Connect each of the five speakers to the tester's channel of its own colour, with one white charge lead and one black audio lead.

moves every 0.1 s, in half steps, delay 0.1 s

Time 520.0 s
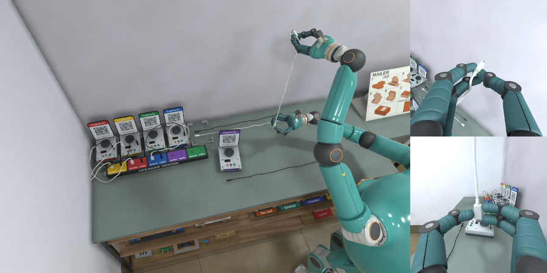C553 R584785482404494474474499597012t500484630i512513631m488513631e708805472 L584658482447520583570455556000t500505643i512489647m488500641e600698383

Rt500499500i500499500m500498500
Rt500501499i500499499m500499499
Rt500503497i500498498m500498498
Rt500506496i500497497m500497497
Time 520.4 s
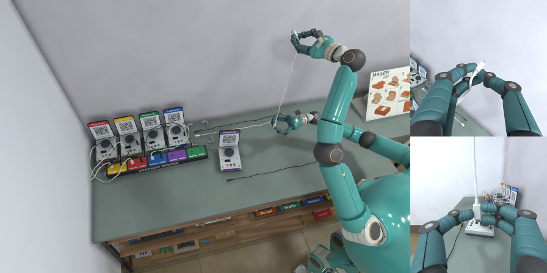C553 R584785482404494474474499597010t500484630i512511631m488511631e708805472 L584658482447520583570455556000t500505643i512489647m488500641e600698383

R500496500t500505497i500497498m500497498
R500480500t500505498i500496499m500496499
R500466500m500496499
R500474500
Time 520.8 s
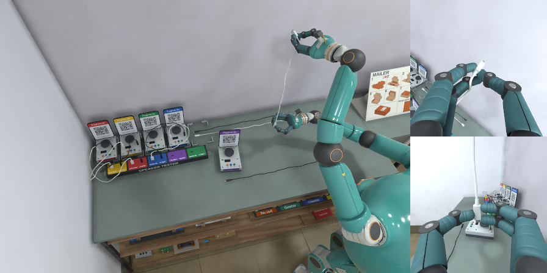C553 R584781482404494474474499597008t500485629i512511630m488511630e708803474 L584658482447520583570455556000t500505643i512489647m488500641e601698383

Ri500496498
hold
hold
hold
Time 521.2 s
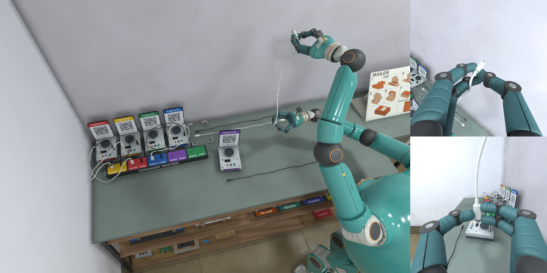C553 R584780482404494474474499597008t500485629i512511631m488511631e709802474 L584658482447520583570455556000t500505643i512489647m488500641e600698383

R513496501503500497500 L493524491
R524492504509500495500 L485550478498502499500
R526490505516502494500 L476570470495508491500
R524490504522504490500 L473580467491516481500
